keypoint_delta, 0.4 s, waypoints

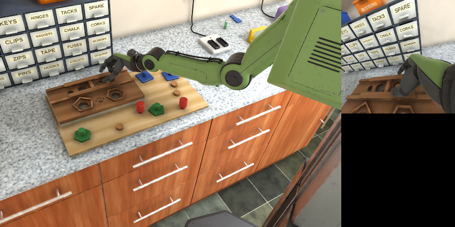R -188 733 899, -72 64 -26, -34 0 94, 29, tips 14 17 124, 15 78 125, 6 43 74, -10 40 66. Base. Camera 1722, 6 71 70, 100 -8 0

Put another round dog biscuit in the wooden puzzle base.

R654479498490503521502503515t500502500i500497500m500500500r500500500 B500500500
